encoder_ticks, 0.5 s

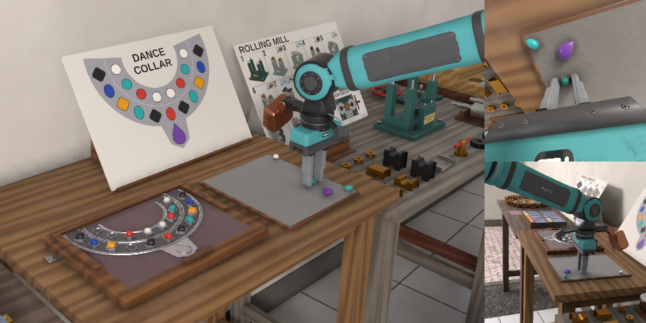R joints 2 2 110 0 68 18, 659 -20 844, 0 0 -100, 34 94 0, 25. Camera 255 1126 1450, 40 -81 -43, -89 -45 1
2070,2075,3294,2049,2821,2256,25

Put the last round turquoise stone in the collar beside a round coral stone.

2069,2075,3294,2049,2821,2256,0
